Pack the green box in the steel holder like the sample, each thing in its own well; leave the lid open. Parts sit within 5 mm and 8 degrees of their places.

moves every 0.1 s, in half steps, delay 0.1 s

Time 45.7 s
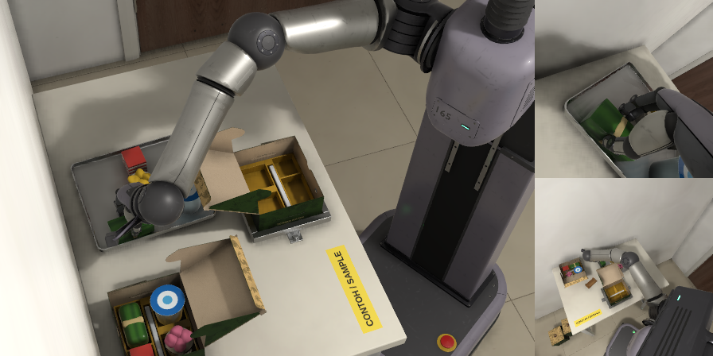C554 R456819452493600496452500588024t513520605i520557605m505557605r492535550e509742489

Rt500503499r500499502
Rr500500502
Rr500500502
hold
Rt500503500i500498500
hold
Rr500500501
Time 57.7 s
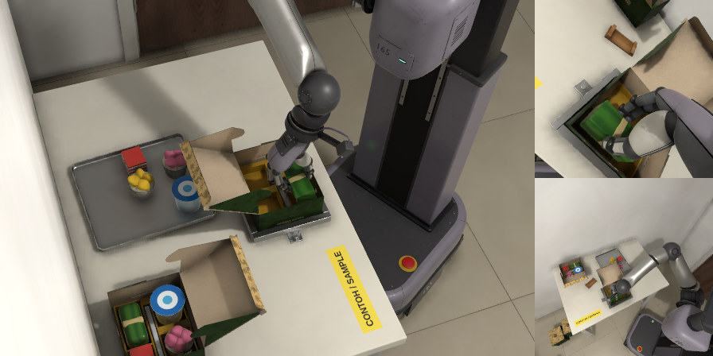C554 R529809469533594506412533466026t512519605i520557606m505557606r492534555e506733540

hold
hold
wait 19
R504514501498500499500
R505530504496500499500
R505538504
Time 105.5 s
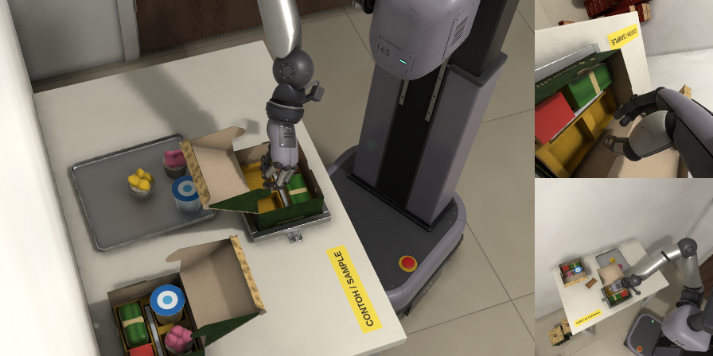C554 R516808471456590494530509405022t512522604i520557605m505557605r492534555e510722553

hold
R502516501502502501500t500498500i500502500m500502500
R502536501502506501500
R501552498501506503500
R501558498499506502500
R503550499
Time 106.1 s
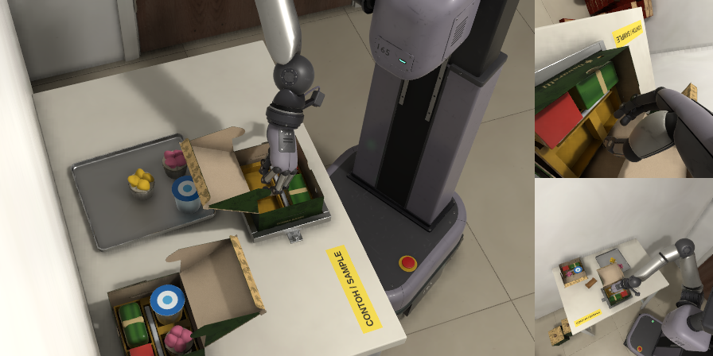C554 R515814471455589496528510404026t512520604i520559605m505559605r492534555e508726549

R502538501500502500500t500500501
R502520501500502500500
hold
R503502499
hold
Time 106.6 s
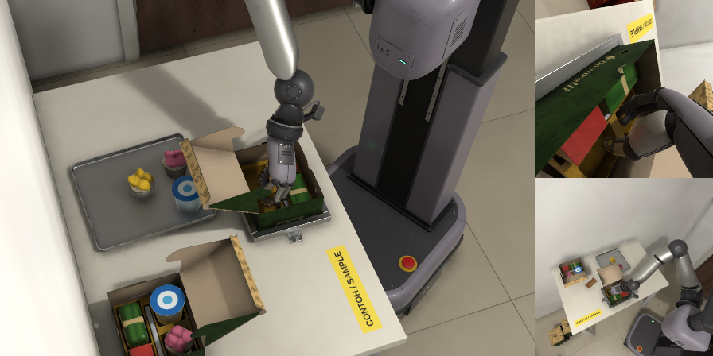C554 R516820471455589497526510404026t512520605i520559605m505559605r492534555e506729546

hold
hold
Rt500506500i500496500m500495500
hold
Rt500506500i500496500m500495500
Rt500506500i500496500m500495500
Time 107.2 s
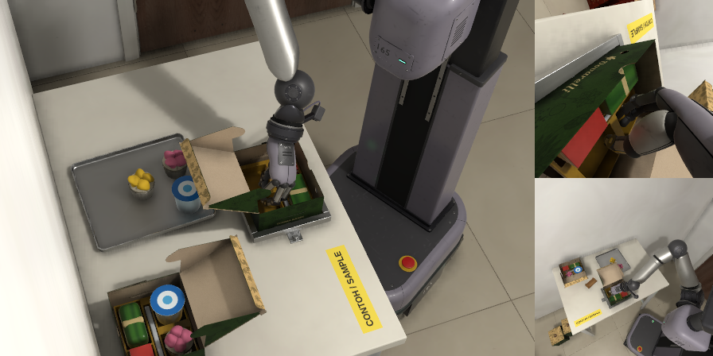C554 R516821471455589497526510404018t512525605i520555605m505555605r492534555e506729546

Rt500506500i500496500m500495500
Rt500504500i500496500m500495500
Rt500500499i500495500m500500499
Rt501506498i499499500m500498499
Rt501512497i499498499m500495498r500500499
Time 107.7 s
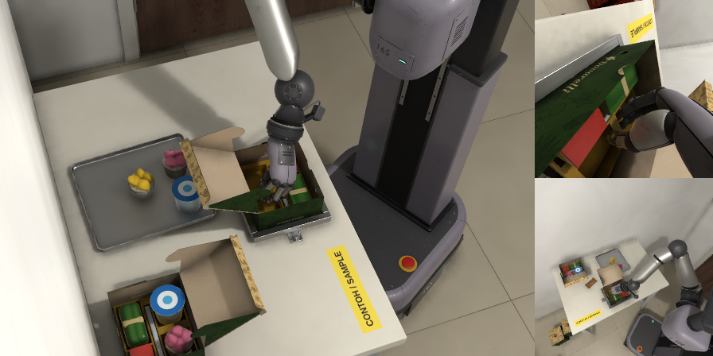C554 R516820471455589497526510404011t512527605i520551606m506551605r492534555e506729546

Rt502517495i499495498m499493498r500500497
Rt502517494i499494497m499492496
hold
Rr500500498
Rm500492497r500500498
hold
Rt501515495r500500498
R502498501
R501498503500498500500
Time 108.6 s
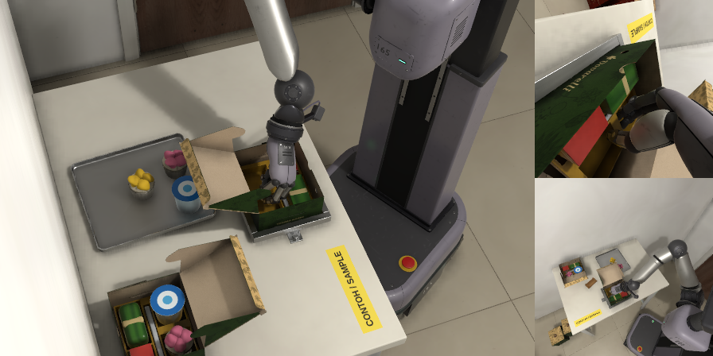C554 R516821471455589497526510404009t513530605i520552605m506551605r492534550e506729546

R501498504500496500500r500501498
R501500504500494500500
R501500504500494500500
hold
Ri499493498r500501499
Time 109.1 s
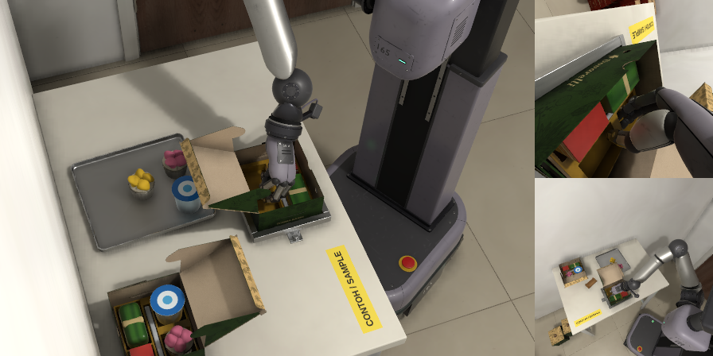C554 R515821472455589495529509405009t513530605i520552605m506551605r492535548e505729547

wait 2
Rt500508498i499496499m499496498
Rt499500500i500500499m500499500r500499501
Rt500499500i500502500m500502500
Rt500498500i500503500m500503500
Rt500497499i500504500m500504499
R500498500t500493499i500505500m500505499r500500502
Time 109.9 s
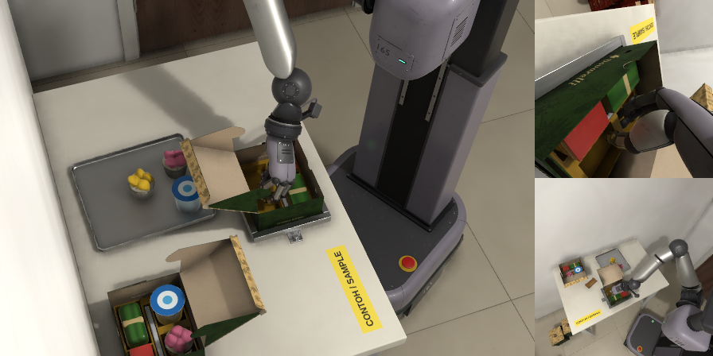C554 R515821472455589495529509405015t512527605i520555605m506555605r492535548e505729547

Rt500494500i500503500m500503500r500499504
Ri500500501r500499505
R502490501r500499505
R502476501i500499500e507486511
R502460501r500500502
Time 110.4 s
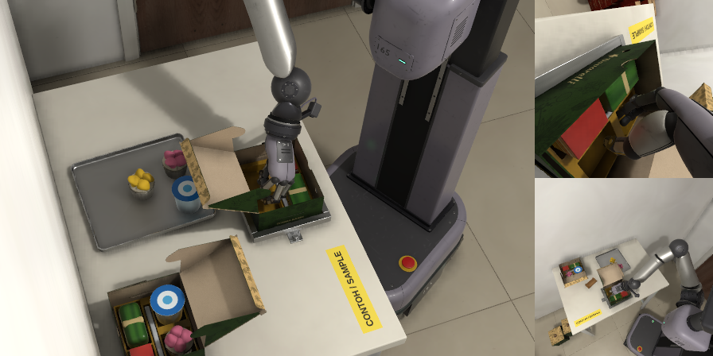C554 R515819472455589495529510405024t512521605i520557606m506558605r492533554e506728548

R503448499
R503446499
R503450499
R503462499
hold
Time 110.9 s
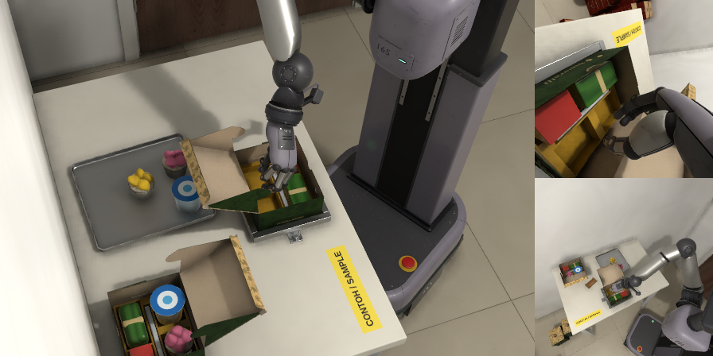C554 R515809472455589495529509405024t512521605i520557605m506558605r492534555e511721552

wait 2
R502498501
hold
R502502501
R503518499
R503536499500504500500
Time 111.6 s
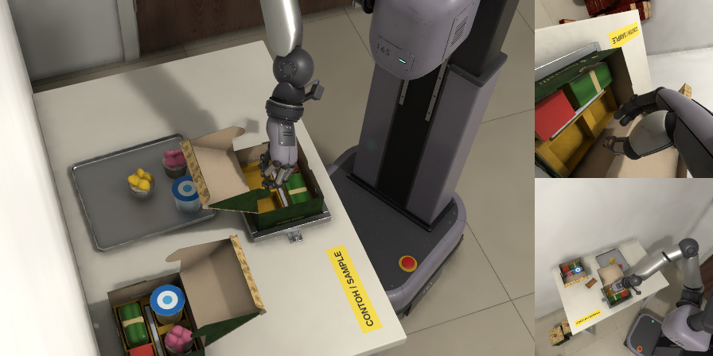C554 R515808472455589495529509405024t512521605i520557605m506558605r492534555e511721552

R503550497500506500500
R503556497500508500500
R503550499
R500538500
R502522501
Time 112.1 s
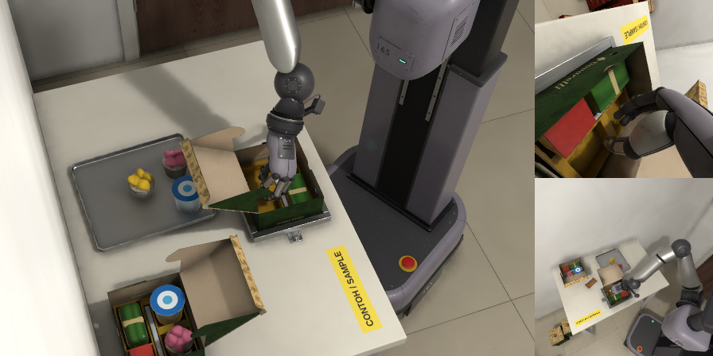C554 R515818472455589497526510404024t512521605i520557605m506558605r492534555e508726547

hold
hold
hold
hold
Rt500506500i500496500m500495500
hold
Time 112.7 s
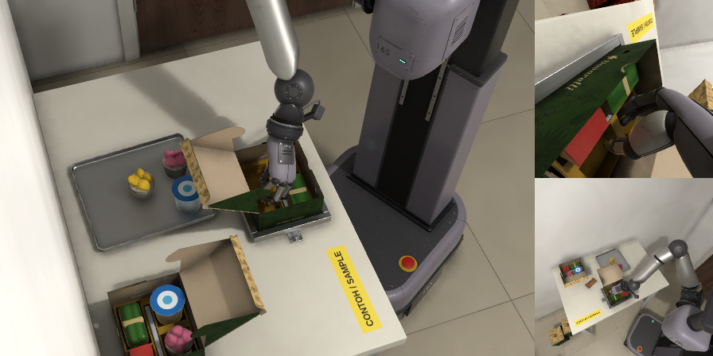C554 R516821472455589497526509404022t512522605i520556605m506557605r492534555e506728546

Rt500506500i500496500m500495500
Rt500506500i500495500m500495500
Rt500506500m500495500
Rt500502499i500499500m500499499
Rt501506498i499499499m499498498
Rt501510496i499496498m499495497r500500498
